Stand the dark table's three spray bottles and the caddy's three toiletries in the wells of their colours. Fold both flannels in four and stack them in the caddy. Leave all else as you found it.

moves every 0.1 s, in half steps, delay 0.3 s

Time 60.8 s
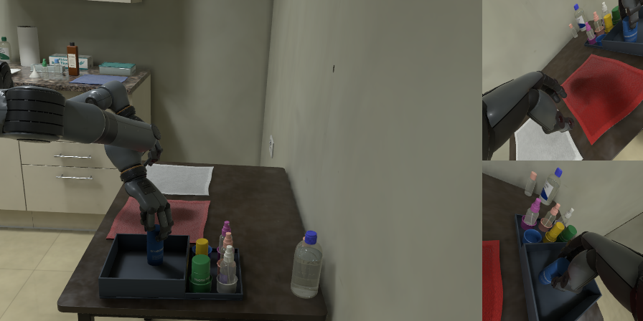C520 R456641499500600500575500434039t517518624i526573625m506574624r487540566e416553439 L430626585500600500402500520044t517484624i526423625m506423624r487460566e325609609

R500480500t500502500i500497500m500500499
R503462500t501508499i500494499m500499499r500500499
R517436503t501513498i499492498m500497498r500500497
R537418508t501514498m500495499
R565434515t501514498i499492498r500500497
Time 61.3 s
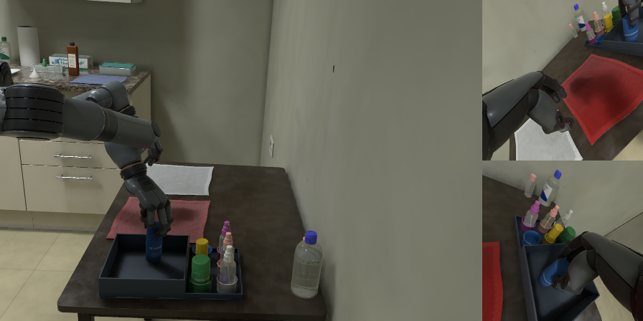C520 R456638499500600500575500434036t516518624i526570625m506570624r487540566e416552439 L430626585500600500402500520044t517484624i526423625m506423624r487460566e325609609

R590464520m500495499r500500497
R601496524r500500497
R595518523r500500497
R564530514500500497500
R531532505t502514497r500501497
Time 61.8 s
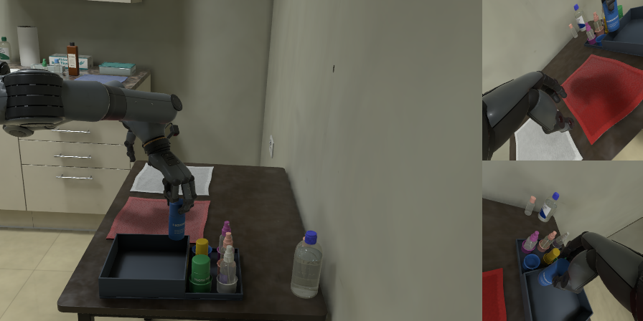C520 R473623502499600500575500434033t516520624i526570625m506570624r487540562e416547442 L430626585500600500402500520044t517484624i526423625m506423624r487460566e325609609

R510520500
hold
Rr500501499
R500500500
R500502500
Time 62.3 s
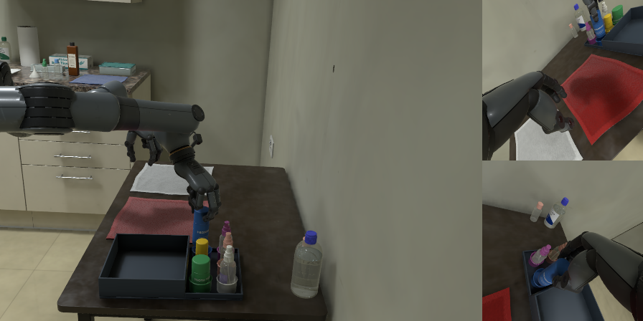C520 R485630505500600500575500434033t516521624i526570625m506570624r487541558e416554453 L430626585500600500402500520044t517484624i526423625m506423624r487460566e325609609

R501510502502500496500i499491498r500501499
R502520503501500492500
R502530503
R501538502
R500536500
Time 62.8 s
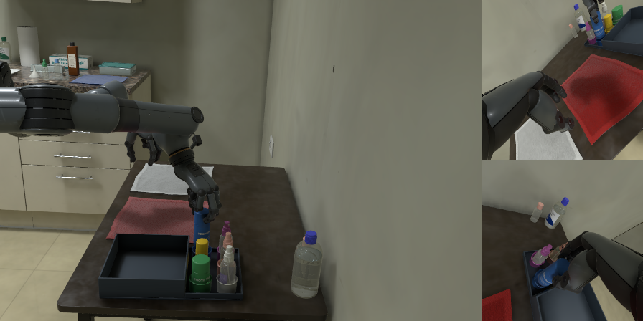C520 R485631505502600501575499434033t516521623i526570625m506570624r487542557e416555452 L430626585500600500402500520044t517484624i526423625m506423624r487460566e325609609

R499530498
R499516498
R500504500
hold
hold
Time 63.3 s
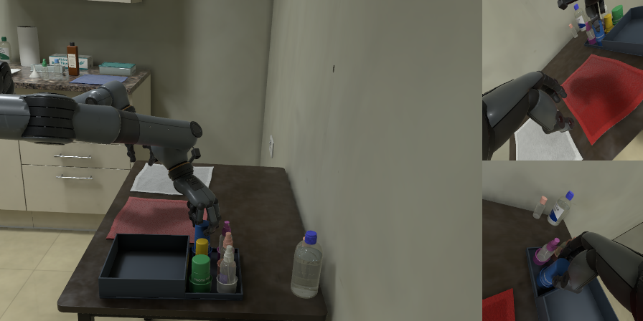C520 R486640505504600500575497434033t516521623i526570625m506570624r486542557e416560455 L430626585500600500402500520044t517484624i526423625m506423624r487460566e325609609

Rt501510499i499493499m500496499 L492510503t500497500i500502500m500502500
R499498498t500503500i500498500m500499500 L483524504499500498500t500495500i500503500m500501500
Rt500499500i500501500m500501500 L473544507499500496500t500498500i500502500m500501500
R500496500t500499500 L467564509
Rt500499500i500502500m500502500 L471576508500500497500
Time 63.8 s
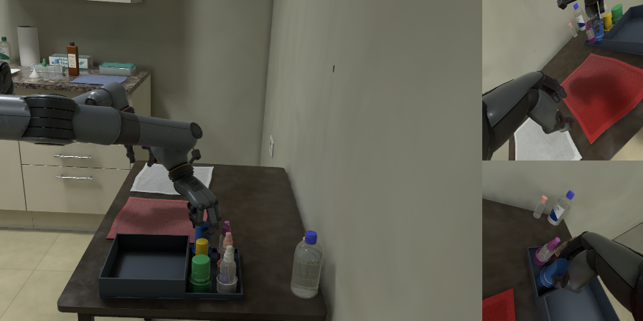C520 R486640505504600500575497434033t516520624i526570625m506570624r486542557e416560455 L429628585500600500402500520043t517483624i526424625m506424624r487460566e324609609

R498494501t500498500i500502500m500503500 L480576507
R497482500t500495500i501507500m500506500r500499502 L490558503
R491468501500498500500t501495500i501508500m500506500r500499505 L496536501
R465460513500488500500t501497500i501506500m500505500r500499505 L497516500
R437460522498480501500r500499506
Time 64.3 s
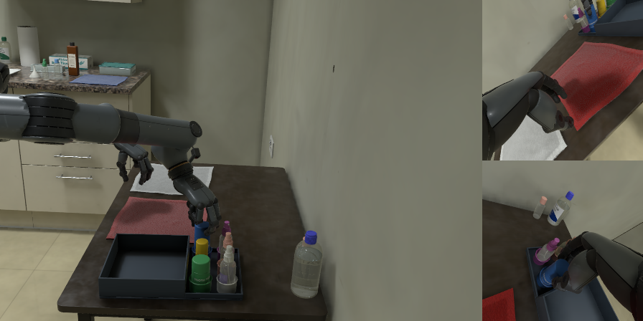C520 R485639506504600501575497434039t516518624i526572625m506573625r486542557e416560455 L422646587502600500402502520040t516482624i526425625m506424624r487460566e311612602

R416482527498474501500r500499505
R406506533498468501500r500499504 L500500500
R402520535498466501500r500500503
R402522535498468501500
R402524535498468501500r500500501
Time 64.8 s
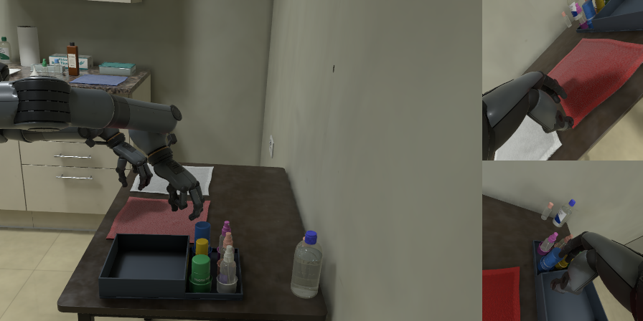C520 R470632511504600501585497448049t517514624i526579625m506579625r487540564e416551448 L422649587502600500402502520040t516482624i526425625m506424624r487460566e309612601

R402524535498468501500
R401524533498468501500
R404526534498468501500
R410534532498470501500e500518524
R419540528500474503500
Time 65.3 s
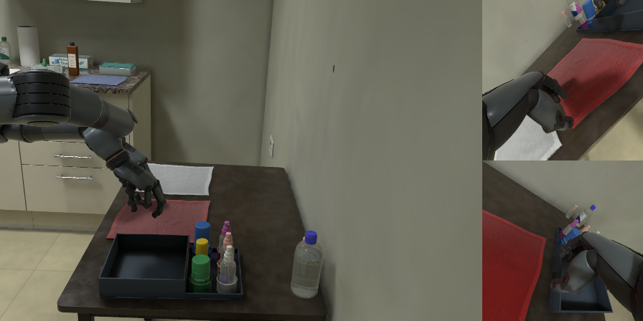C520 R443638521504600500597496477049t517514624i526579625m506579625r487540567e416548448 L422649587502600500402502520040t516482624i526425625m506424624r487460566e309612601

R447540518500482503500
R474532509500492500500
R490518503500498500500
R497506500
hold
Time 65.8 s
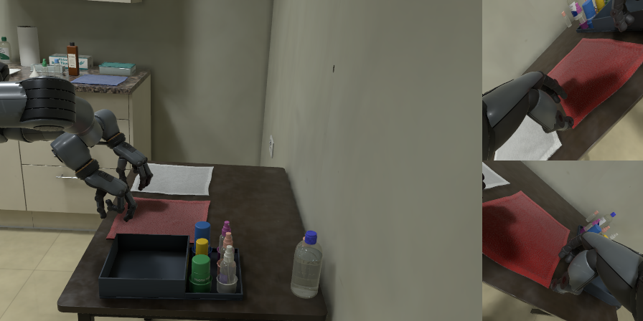C520 R423648528503600500600497500049t517514624i526579625m506579625r487540567e416552454 L422649587502600500402502520040t516482624i526425625m506424624r487460566e309612601

hold
hold
hold
L502500499
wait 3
R498516501i500499500m500499500 L497514500499502498500
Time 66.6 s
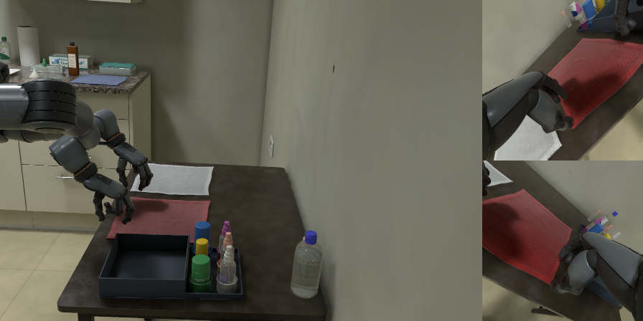C520 R423649528503600500600497500049t517514624i526579625m506579625r487540567e416554456 L422649587502600500402502520040t516482624i526425625m506424624r487460566e310612601

R498532504500498500500t500505499i500497499m500498499r500500499 L497530500499504498500
R498544504t500502500m500498500r500499500 L498544501
R497550502t500502500r500499500 L497550502500502500500
R498544501t500506500i500496500m500497500r500500499 L498540501
R498528501t500501500i500500501m500500501r500501500 L500526500
R502512499t500505499i500498500m500497499r500501499 L500512500
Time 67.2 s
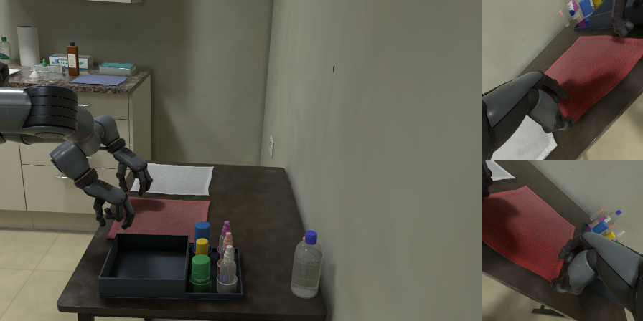C520 R422655529502600500600498501044t517517623i526577625m506578624r487540566e415557458 L422655587503600499402503522040t516482624i526425625m506424624r487460566e309613600

R499506498t500499500i500501500m500499500r500500501 L497508500
Rm500499500 Lm500500501
hold
Rt500501501i500498501m500498501 Lt501498500i500503500m500502501
R497508500499500498500t500504500i500496500m500496500 L500510500t500495500i499506500m500505500
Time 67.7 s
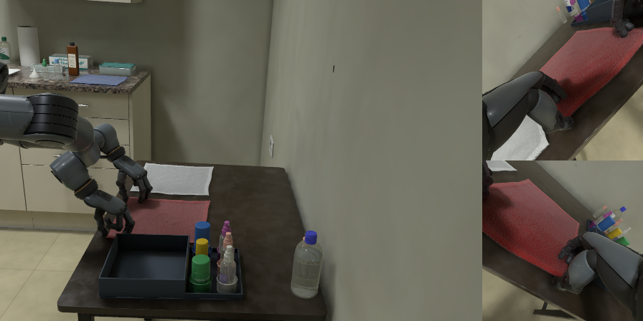C520 R422661529503600500600497501038t517520623i526575624m506575624r487540566e415562459 L422660587504600499403504522040t516482624i526425625m506425624r487460566e308614599

R497508500500500497500 L500510500500500503500m500505500
R499508498500500497500t500505500i499494500m500495500 Li499506500m500506500
Rm500496500 L500508500t501495500i499506500m500505500
Rt500504500i500495500m500496500 L498506501t501495500i499507500m500505500
Rt500505500i499494500m500496500 Lt500495500i499507499m500505500
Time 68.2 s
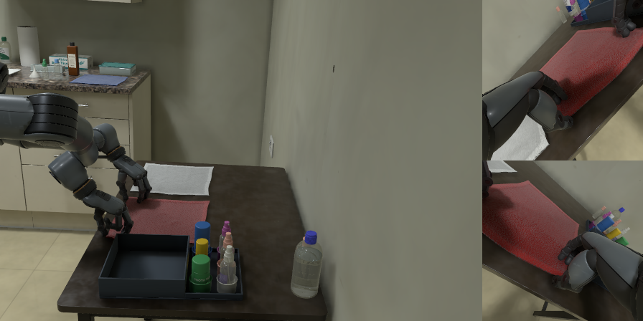C520 R422661529505600501600495501033t517522623i526572625m506572624r487540567e415562460 L422660587503600499403503522034t516480624i526429625m506428625r487460566e309614599

R502508499t500506500i499494500m500496501 Lt500495500i499508499m500505500
Ri499494500m500496501 Lt500495500i499507499m500505500
Rt500507499i499493499m500495500 Lt500495500m500505500
Rt501508499i499493499m500494499 Lt500495500i499506500m500505500
Ri499494500m500494500 Lt500495500m500505500
